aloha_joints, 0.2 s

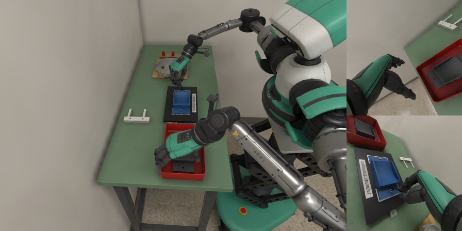R joints 120 80 -115 117 101 -41 -14, 491 -235 74, 6 9 -99, 71 70 11, 0, tips 15 38 124, 24 53 125, 5 53 125, -10 43 56, -22 42 51. L joints 95 83 -69 129 74 -77 46, 464 279 169, 0 0 -100, -100 1 0, 96, tips 15 10 124, 21 -102 125, 4 -104 125, -12 -104 121, -28 -102 104. Torso joints 211. Base. Camera 448 622 695, 6 -70 -71, -100 -7 -2
[1.663, 1.446, -1.203, 2.251, 1.284, -1.352, 0.807, 1.00, 0.015, 0.010, 0.124, 0.021, -0.102, 0.125, 0.004, -0.104, 0.125, -0.012, -0.104, 0.121, -0.028, -0.102, 0.104, 2.088, 1.396, -2.010, 2.037, 1.769, -0.721, -0.238, 0.00, 0.015, 0.038, 0.124, 0.024, 0.053, 0.125, 0.005, 0.053, 0.125, -0.010, 0.043, 0.056, -0.022, 0.042, 0.051, 0.211, 0.000, 0.000, 0.000]

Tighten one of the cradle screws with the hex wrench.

[1.663, 1.447, -1.203, 2.251, 1.283, -1.352, 0.807, 1.00, 0.015, 0.011, 0.124, 0.021, -0.103, 0.126, 0.004, -0.103, 0.126, -0.012, -0.104, 0.121, -0.028, -0.103, 0.103, 2.092, 1.406, -2.013, 2.056, 1.715, -0.716, -0.165, 0.00, 0.017, 0.054, 0.118, 0.022, 0.044, 0.122, 0.005, 0.046, 0.121, -0.010, 0.043, 0.056, -0.022, 0.042, 0.052, 0.211, 0.000, 0.000, 0.000]
